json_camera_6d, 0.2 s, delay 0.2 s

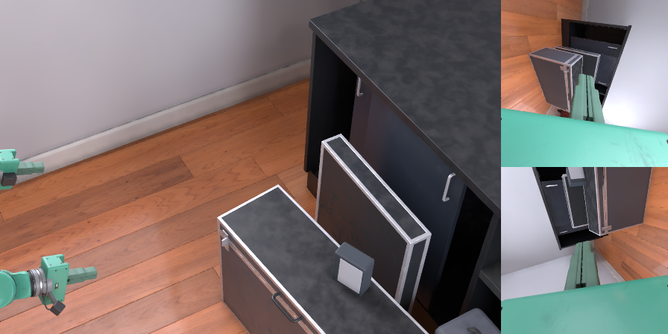R -369 254 1912, 83 -9 56, -23 85 47, 0. L -560 0 2155, 82 -6 58, 39 -67 -63, 0. Base. Camera 2257, 0 -69 -72
{"right": {"position": [-0.369, 0.254, 1.912], "rotation": [0.516, 0.518, -0.682, -0.229, 0.851, 0.473], "gripper": 0.000}, "left": {"position": [-0.560, 0.000, 2.155], "rotation": [-0.427, -0.737, 0.523, 0.391, -0.673, -0.628], "gripper": 0.000}, "base": [0.000, 0.000, 0.000]}

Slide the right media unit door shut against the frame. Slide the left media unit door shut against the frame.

{"right": {"position": [-0.368, 0.253, 1.912], "rotation": [0.516, 0.518, -0.682, -0.229, 0.851, 0.473], "gripper": 0.000}, "left": {"position": [-0.559, 0.000, 2.155], "rotation": [-0.428, -0.737, 0.523, 0.391, -0.673, -0.628], "gripper": 0.000}, "base": [0.088, -0.013, 0.000]}
